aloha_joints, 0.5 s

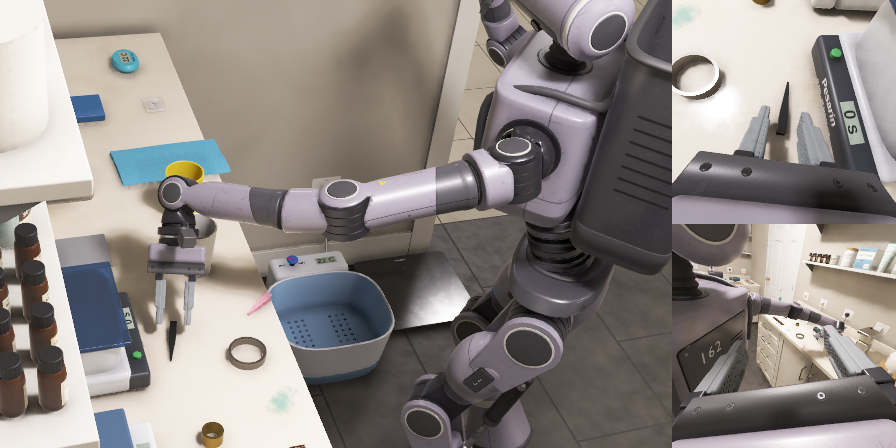R joints 50 33 -6 122 -53 76 -38, 303 -112 391, -19 98 -7, 92 20 33, 94. L joints 76 46 -87 40 -130 97 115, 474 626 33, -33 59 -73, 87 50 0, 36. Torso joints 375. Camera -231 1797 1374, 27 -73 -63, -89 -44 12
[1.332, 0.801, -1.513, 0.691, -2.270, 1.685, 2.010, 0.38, 0.868, 0.581, -0.108, 2.127, -0.931, 1.320, -0.669, 1.00, 0.375]

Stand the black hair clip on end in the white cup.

[1.312, 0.790, -1.514, 0.670, -2.269, 1.655, 2.008, 0.32, 0.867, 0.581, -0.108, 2.128, -0.931, 1.320, -0.670, 1.00, 0.375]
